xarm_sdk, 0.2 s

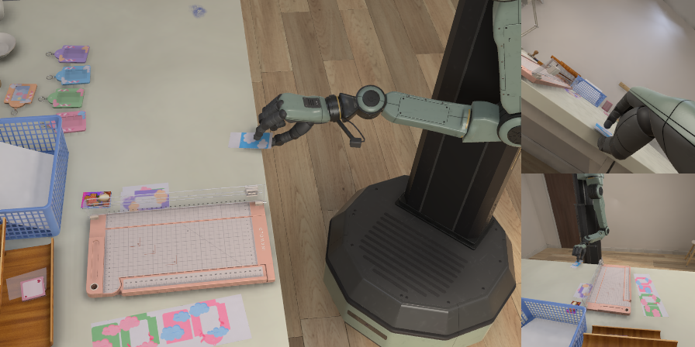R 364 -342 17, 50 -50 -71, 50 -50 71, 8, tips 20 36 148, 21 74 150, 8 52 89, -13 48 79. Camera 1242 337 1173, -51 -40 -76, -63 78 1
arm.set_servo_cartesian([363.9, -342.4, 17.0, 135.1, 0.0, 45.4])
arm.set_gripper_position(62)
arm.move_thumb(19.6, 35.9, 148.4)
arm.move_index(21.0, 74.3, 150.0)
arm.move_middle(7.7, 52.3, 88.9)
arm.move_ring(-13.1, 48.4, 79.3)

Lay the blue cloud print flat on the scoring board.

arm.set_servo_cartesian([364.6, -343.1, 26.9, 135.0, 0.0, 45.4])
arm.set_gripper_position(54)
arm.move_thumb(19.5, 34.9, 148.4)
arm.move_index(20.9, 72.6, 150.6)
arm.move_middle(8.2, 52.5, 89.8)
arm.move_ring(-13.7, 48.5, 80.0)
